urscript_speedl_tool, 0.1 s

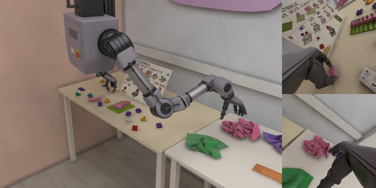R 481 714 1330, 0 100 0, 86 0 51, 96, tips 15 -12 123, 26 105 124, 5 106 125, -16 106 122, -40 102 103. L -228 907 2092, 0 100 0, -100 0 2, 14, tips 13 -25 124, 22 -64 125, 5 -44 71, -11 -40 64, -27 -38 57. Base. Camera 910, 0 41 91, 100 -1 0

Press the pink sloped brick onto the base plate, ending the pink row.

speedl(in_tool([0.000, 0.000, 0.000, 0.00, 0.00, 0.00]), a=5) # right
rq_move(0) # right
set_thumb([0.000, 0.000, 0.000]) # right
set_index([0.000, 0.000, 0.000]) # right
set_middle([0.000, 0.000, 0.000]) # right
set_ring([0.000, 0.000, 0.000]) # right
set_little([0.000, 0.000, 0.000]) # right
speedl(in_tool([0.000, -0.001, -0.120, 0.00, 0.00, 0.00]), a=5) # left
rq_move(255) # left
set_thumb([0.007, -0.014, -0.006]) # left
set_index([0.000, 0.000, 0.000]) # left
set_middle([0.000, 0.000, -0.012]) # left
set_ring([0.000, 0.000, -0.010]) # left
set_little([-0.001, 0.000, -0.015]) # left
set_base([0.000, 0.000, 0.00])
